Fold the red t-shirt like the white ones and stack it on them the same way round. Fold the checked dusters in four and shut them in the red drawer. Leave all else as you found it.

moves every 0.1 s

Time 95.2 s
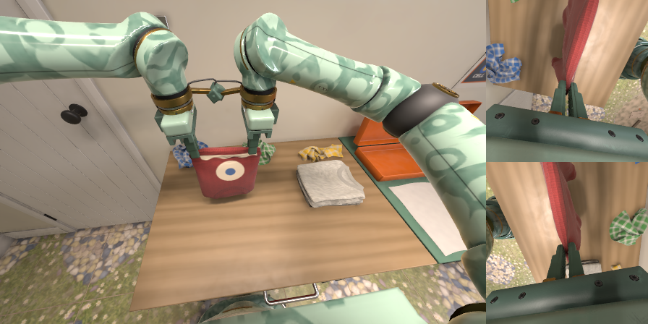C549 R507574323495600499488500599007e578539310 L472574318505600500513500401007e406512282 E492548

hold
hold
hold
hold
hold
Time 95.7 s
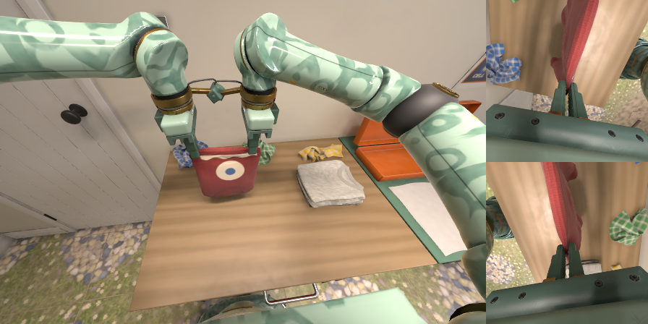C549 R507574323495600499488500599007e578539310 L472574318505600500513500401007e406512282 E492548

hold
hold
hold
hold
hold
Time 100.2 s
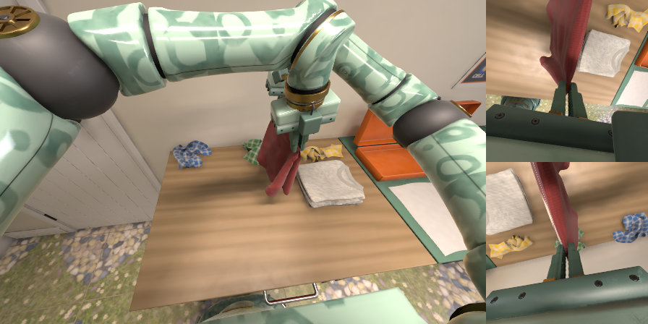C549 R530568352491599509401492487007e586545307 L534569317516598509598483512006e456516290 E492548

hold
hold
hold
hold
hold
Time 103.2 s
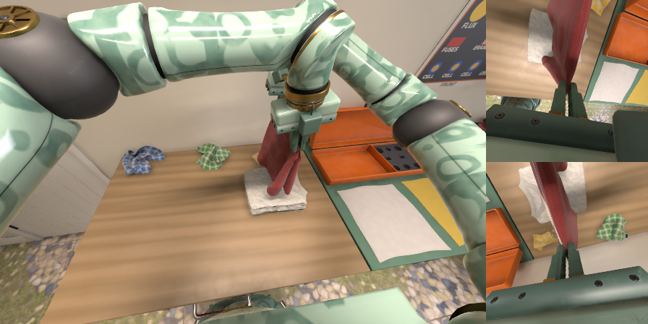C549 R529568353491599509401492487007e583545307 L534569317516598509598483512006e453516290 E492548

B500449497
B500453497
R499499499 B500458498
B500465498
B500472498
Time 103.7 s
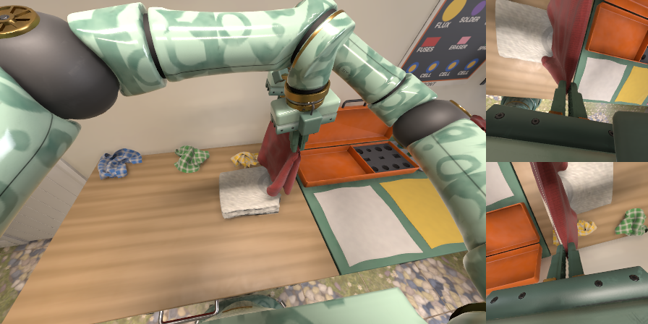C549 R529568352490599509401492487007e584545307 L534569317516598509598483512006e454516290 E492548

B500480498
B500488499
hold
hold
hold
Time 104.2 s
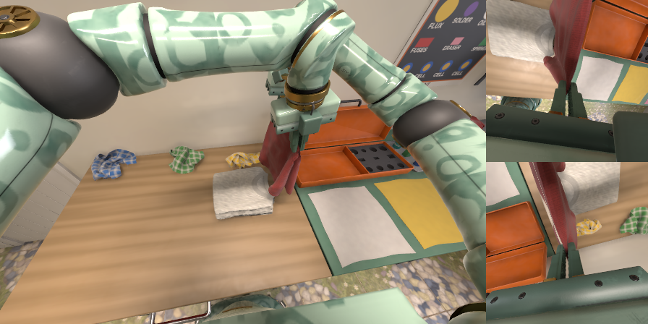C549 R530568352491599509401492487007e586545307 L534569317516598509598483512006e456516290 E492548

hold
hold
hold
hold
hold
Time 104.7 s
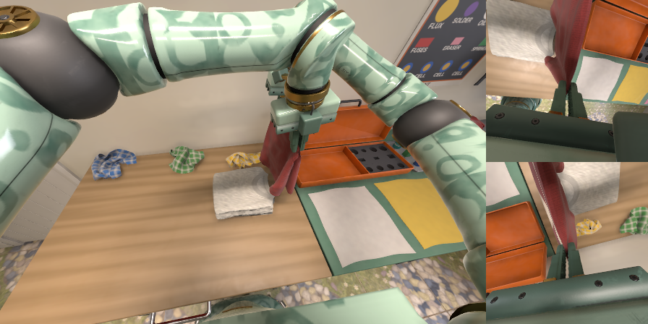C549 R530568352491599509401492487007e586545307 L534569317516598509598483512006e456516290 E492548

hold
hold
hold
hold
hold
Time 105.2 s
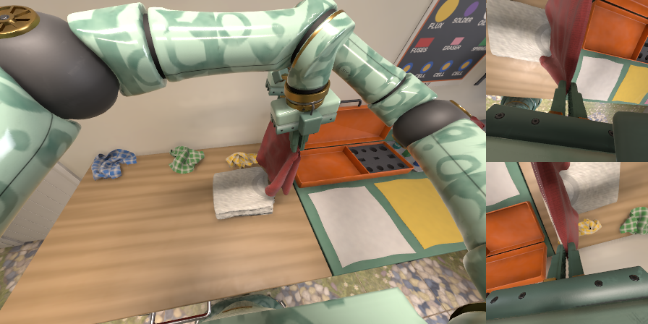C549 R530568352491599509401492487007e586545307 L534569317516598509598483512006e456516290 E492548

hold
hold
hold
hold
R501502500 L502502500
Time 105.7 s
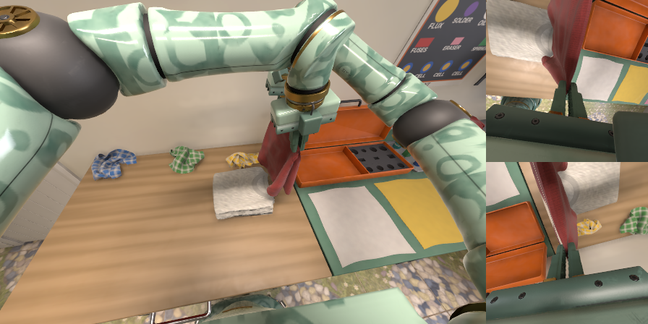C549 R530568353491599509401492487007e586545307 L534569317516598509598483512006e456516290 E492548

R503505500500499500500 L505504501500499500500
R505509501500498500500 L508508501500498500500
R506511501500497501500 L508511501500497500500
R504513500 L506514501
R502515500501498500500 L503515501501498500500
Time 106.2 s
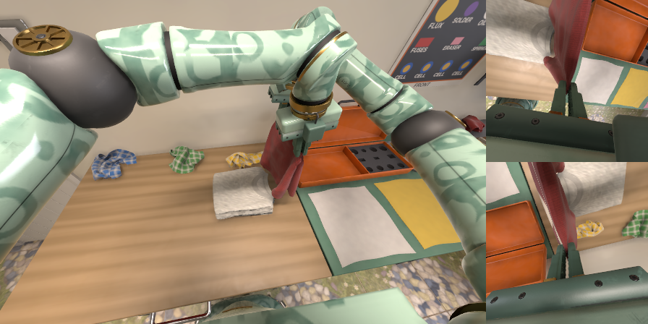C549 R532574353490599509402491484007e587549306 L538574318516598509597483516006e459519291 E492548

R500516500 L501515500
R498515499 L499515499
R496513498 L495514498
R493511498 L492511498
R488507498500500499500 L488506497
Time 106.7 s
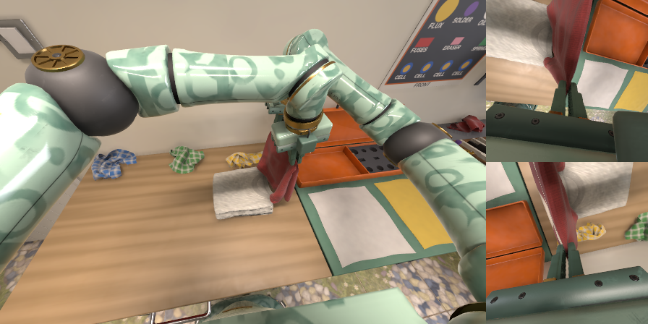C549 R530582353490599509402492483007e587555305 L536582317516598510597483516006e458523292 E492548

R485503497 L485502496
R484500496 L484500497
R484500496501500499500 L484500497
R484500497 L484501496
R484500497500500499500 L484501496
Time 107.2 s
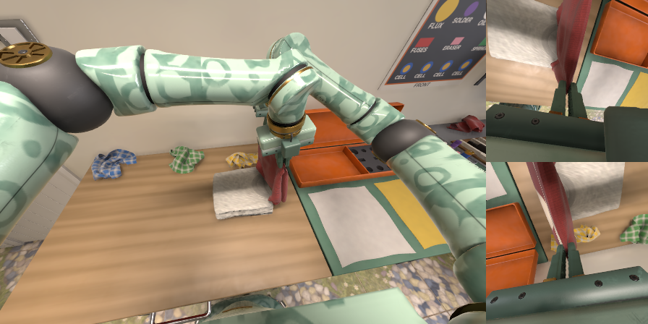C549 R521582351492599509402493483007e581555307 L527582316516598510597483516006e449522293 E492548

R484500496500500499500 L484501497
R484501496 L484501497
R484503497501500499500 L485502496
R486505497 L485505496499499499500
R487506497500500499500 L486507497
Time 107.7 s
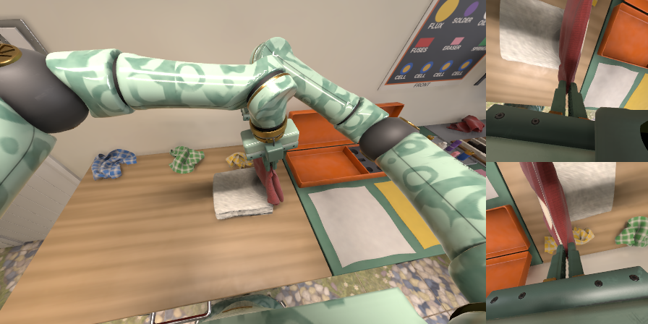C549 R514584350494599510401495484007e575554309 L519584314517598510597482517006e440523294 E492548

R487508497500500499500e486507501 L487509497500500499500
R487509497501499499500 L488509497
R487509497 L487509497500500499500
R487508497501500499500 L487508497
R487509497501500498500 L487509497500500499500
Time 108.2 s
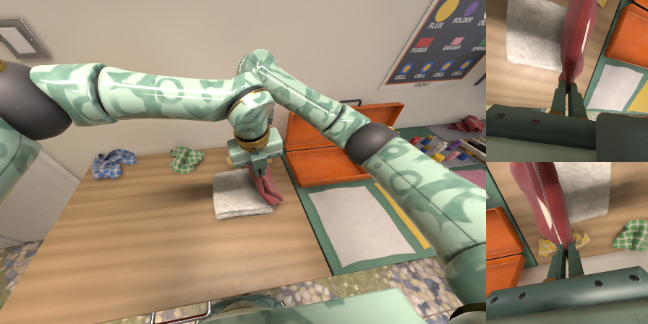C549 R507589349496599510401498483007e568558309 L513589313518598510597480517006e432526294 E492548

R487510497 L488510497
R488510497502500499500 L488510497
R491508498 L491508498
R494505498 L493505498500500499500
R497502499
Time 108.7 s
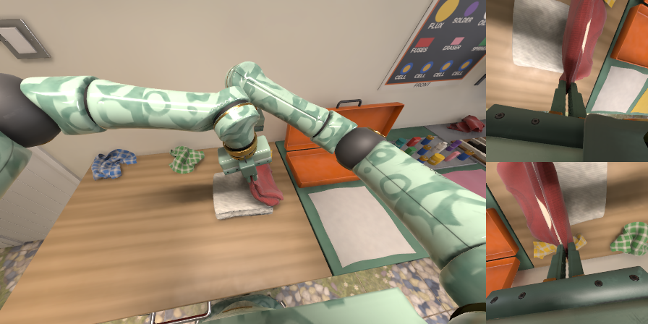C549 R502593348497599512401499483007e564560308 L507593312519598510596479517006e427528293 E492548

hold
hold
hold
R500499499500500499500
hold
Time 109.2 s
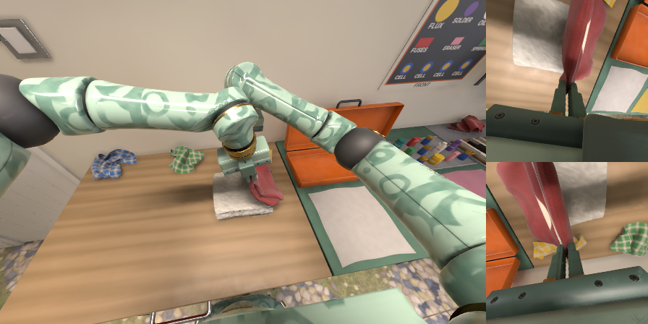C549 R502593348498599512401500483007e563560308 L508593312519598510596479517006e426529293 E492548

R498497499 L498498498
R497495498 L497495497
R494493495 L494493495501500500500
R491492494 L492493494
R489496494500500499500 L489496495
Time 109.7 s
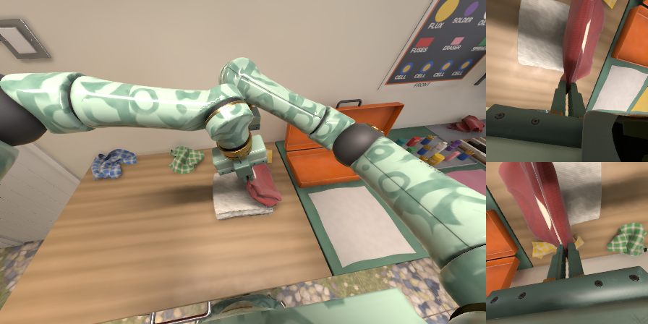C549 R499591346498599512401500483007e562558309 L505591311519597511596479516006e424527293 E492548

R488500495500500498500 L488500495500500499500
R488505497501500498500 L488505497500500498500
R488507498501500498500 L489508498
R490509498 L490509498500500498500
R490509498501500498500 L490509497
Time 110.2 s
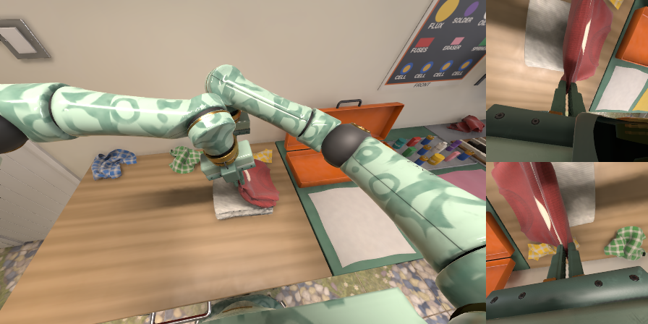C549 R493594345502599512401504483007e555558309 L499594309522597511596476516006e416529291 E492548

R490509498501500498500 L490509497500500498500
R490509498501500498500 L490510498
R491510498501500498500 L490511498500500498500
R491511497502500498500 L491511498501500498500
R492511497502500498500 L492510498501500498500
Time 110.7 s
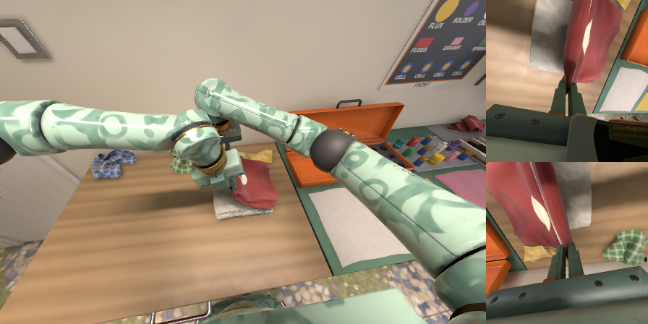C549 R488600344506599514402508484007e549560308 L494600309526596512595473516006e410534289 E492548

R492510498502500498500 L492510498
R494508499501500498500 L494509499500500499500
R496506499 L496507499500500499500
R498503499 L498503499
hold
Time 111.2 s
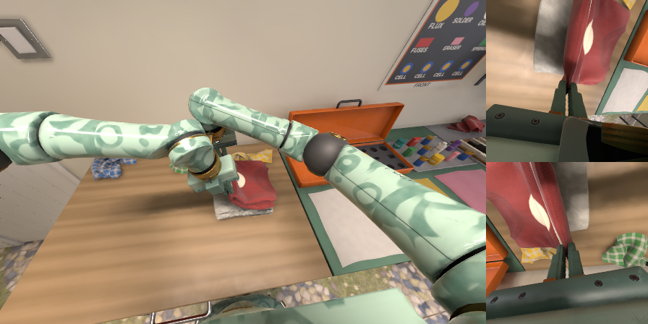C549 R485603344508598515402511484007e546562306 L491603308527596512594471516006e407537287 E492548

L500499499
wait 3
R499502500501499498500 L499502500500500499500
R497504499501499497500 L497504500501500497500
R494507499502500496500 L494507499501500496500
R493508499502500496500 L493508499501500495500
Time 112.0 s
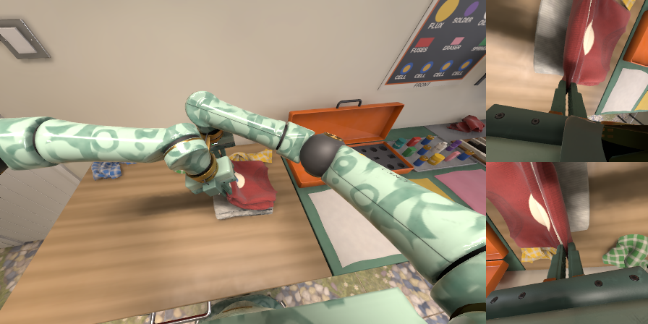C549 R484605344512598517402514483007e543562306 L490605308530594513593468516006e404539286 E492548

R493510499502500495500 L493510499501500495500
R493510499502499495500 L494510499501500495500
R494510500503499495500 L494511499501500495500
R494510499503500495500 L493510499501500495500
R494510499503500494500 L494511499501500494500
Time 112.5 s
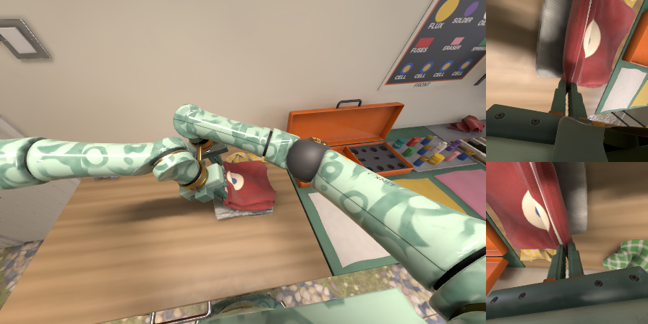C549 R481611343520596520404524483006e535563303 L487611308539591514590459515006e397546281 E492548

R495510499503499494500 L494511499501500494500
R495511499503499494500 L495511499501500494500
R496511499502500494500 L496511499501500495500
R496511499502500494500 L496511499501500495500
R496511499503499495500 L496511499501500494500
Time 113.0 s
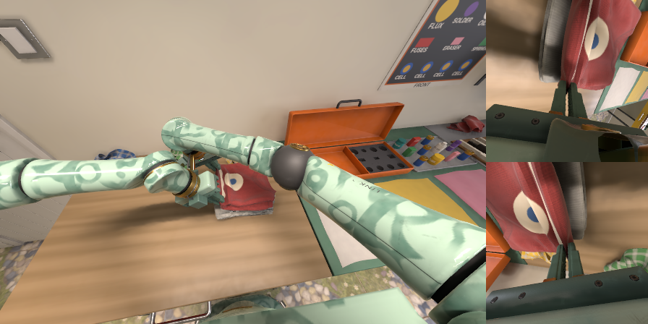C549 R478617343531592524408535484006e526564299 L484617308548587515586450514006e391553276 E492548

R496511499503499495500 L496511499501500494500
R497511499503500494500 L497511499501500495500
R497508499502500495500 L497509499501499496500
R498505499502499497500 L498507499501499497500
L499504499501500498500
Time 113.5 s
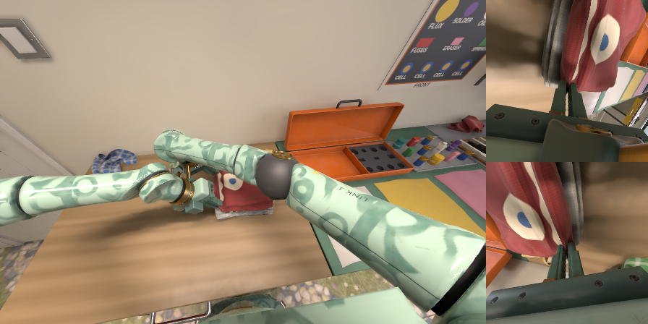C549 R477622343539588528411544485006e519564294 L483622307555582517581443514006e388558271 E492548

R500501500
hold
hold
hold
hold
R501500499
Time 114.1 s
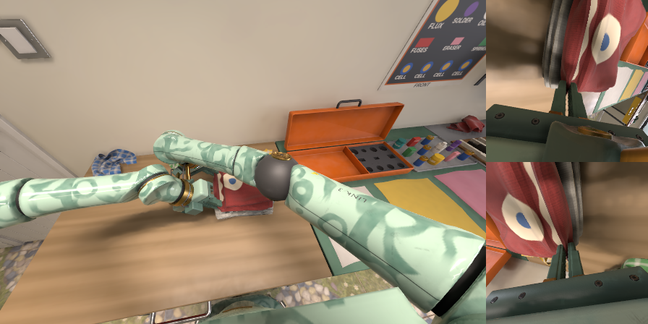C549 R477622343539588528412544485006e519564294 L483622308556581517581442513006e387559271 E492548

R501501499 L502500499
hold
hold
L500499500
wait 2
R500499500500500500503 L500500499500500500503
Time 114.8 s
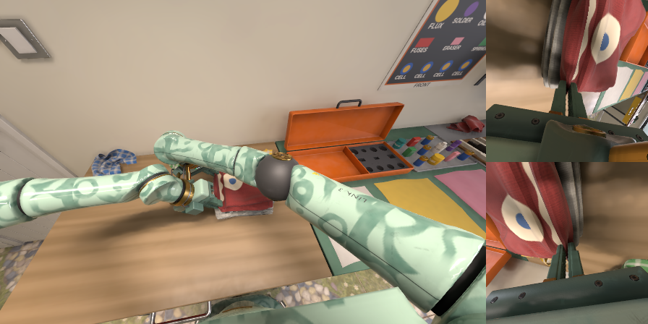C549 R477623343539588528412544485006e519565294 L483622308556581517581442513006e388559271 E492548

hold
R501500500500500500508 L500500499500500500507
R501500500
R501500500500500500508 L500499500500500500508
R500499499
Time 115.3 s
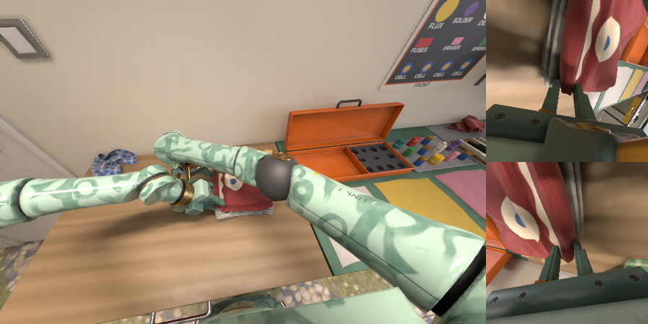C549 R477623343539588528412544485024e519565294 L483622307556581517581442513024e387559271 E492548

hold
hold
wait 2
R497498499 L498498499
R494496499501500500504 L495496499499500500504
R491492499502500500500 L491493498
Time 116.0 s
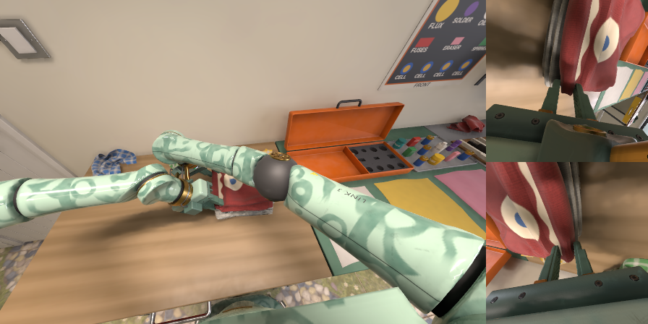C549 R476622343539588529412544485028e518564293 L482622307556581517581442514025e387558270 E492548

R489489498502499501500 L490491498499500501500e493489496
R491487498501499504500 L491488498499500504500e496485501
R493486498500500507500 L494486498499500507500e500483505
R496485500499500508500 L496485499499500508500
R496484499498500507500 L497484499499500508500
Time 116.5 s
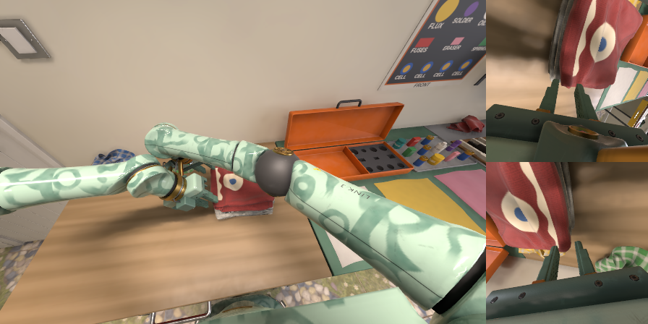C549 R471616342531590530408537485028e519562295 L477616307549586516585449515028e385551271 E492548

R497485499498500506500 L497485498498500507500
R498485499499500506500 L497485499499500506500
R499487500499500505500 L498487500499500505500
R499491499499500504500 L500490499499501504500
R499495499
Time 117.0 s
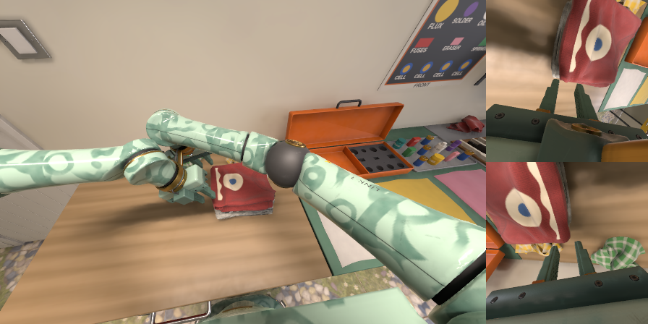C549 R470609342522593528405527484028e524560299 L476609306540591514590458515028e387544274 E492548

hold
hold
R506496502500500501500 L496496498500501501500
R513491504501500502500 L493492495500503503500
R522485507501500504500 L488488492500506505500
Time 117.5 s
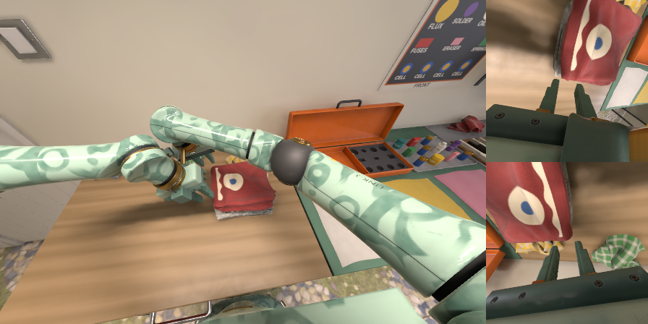C549 R473607343520594528405526484028e528561301 L475607306538592513591460513028e387542274 E492548

R527482509501500505500 L485486490499508507500
R531482510501500506500 L482485489499509508500
R532483511501500506500 L480486487499509508500
R533486512501499506500 L479489486499510508500
R533489512501499506500 L478492486499510509500
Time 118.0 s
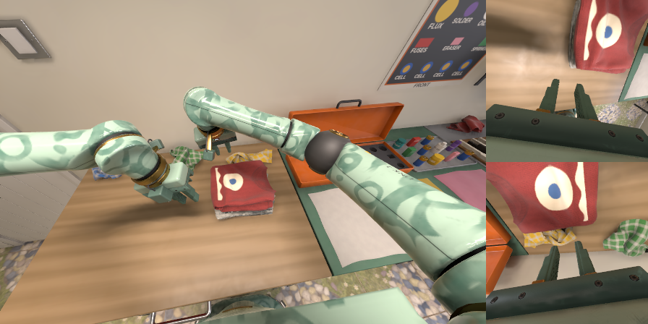C549 R488598348510594531403516484028e549561307 L465600300527596507596473499028e383534270 E492548

R534494512501500506500 L478495486499511509500e493483491
R535498513501500505500e535511499 L477497485499512508500
R534500515501500504500 L477499484500514507500
R532501517501500503500 L476500484500515507500
R531501520502500503500 L476501484500515507500
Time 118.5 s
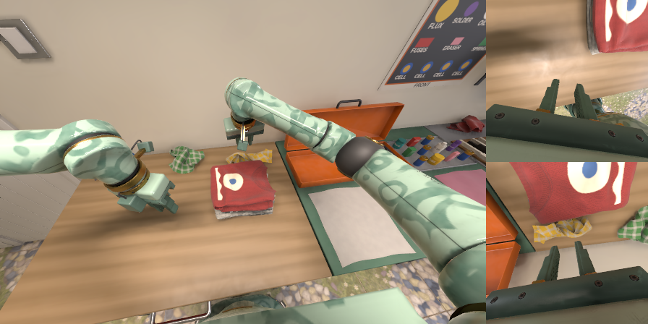C549 R505597356501594533402507483028e567565307 L453599292515599502596486476028e379528264 E492548

R531503521501500503500 L477501483500514506500
R530504523501500503500 L477501483501514506500
R528506524501500503500 L477501483500514506500
R527508524502500503500 L477501483500514506500
R526509524502500503503 L478502483500513506500
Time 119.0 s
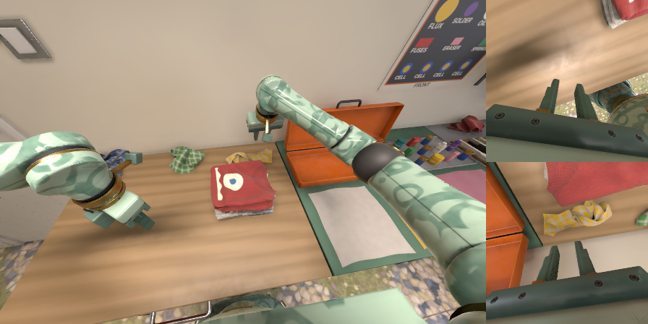C549 R521599368496593535401502483028e576568304 L441599284506600500588495452028e374526254 E492548

R521509519 L482502486500510505500
R515507514501500502500 L487501490500507504500
R508504507 L493500494
L498500498500501501500
hold
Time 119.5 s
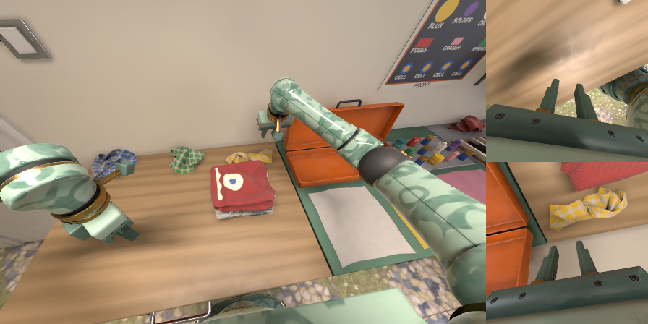C549 R528603374494593537401500483031e579569303 L435600280500600500582500443028e371526249 E492548

hold
hold
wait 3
R499499499 L499499500
hold
L499500499
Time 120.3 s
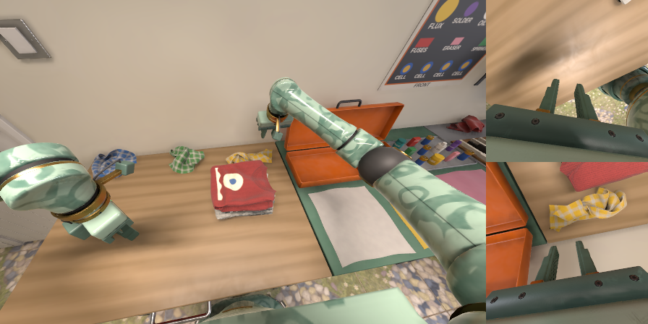C549 R527603374494593537401500483031e579569303 L434600280500600500582500443028e371526249 E492548

R500499500
hold
R500500500
R501503503501502500500
R503506508502504500497
R504511513503505500500
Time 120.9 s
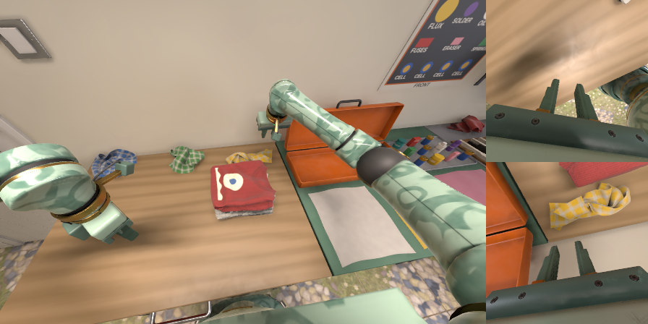C549 R528604376495592538401500487028e579569303 L434600280500600500582500443028e371526249 E492548

R505515516503507500500
R505518517504508500500
R505518517504508500500
R505519516504508500500
R505520515504508500497
